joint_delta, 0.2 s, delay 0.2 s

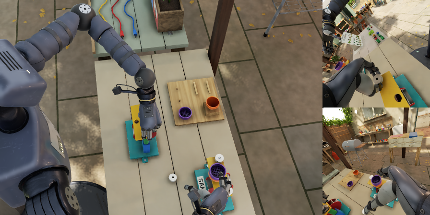R joints 16 80 -28 116 -84 27 -140, 500 -262 303, 7 76 -64, 100 -9 0, 96, tips 15 -12 123, 21 106 124, 4 106 125, -13 107 122, -28 104 102. L joints 81 37 -103 104 107 -46 -50, 422 35 183, 0 -1 -100, 26 96 -1, 22, tips 15 -27 124, 24 -64 125, 6 -65 126, -10 -43 56, -22 -41 51. Torso joints 790. Base. Camera 189 -553 1403, 23 46 -86, 91 -41 2

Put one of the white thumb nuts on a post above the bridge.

R501499500498501501498500 L485473522455545428382485t501482494i498508497m500511495r500500500l500500500 B500500500
